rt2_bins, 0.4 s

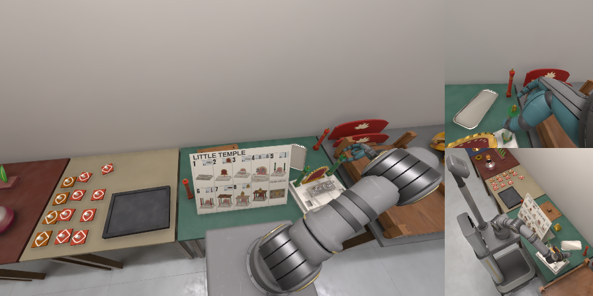R 400 -418 186, 32 45 -84, 82 -57 1, 34, tips 13 8 104, 13 71 106, 5 37 62. Base. Camera 15 148 789, 62 -7 -78, -12 -99 0

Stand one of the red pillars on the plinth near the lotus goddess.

0 178 114 155 128 130 88 147 128 128 128 128 128 128 128 128 128 128 128 128
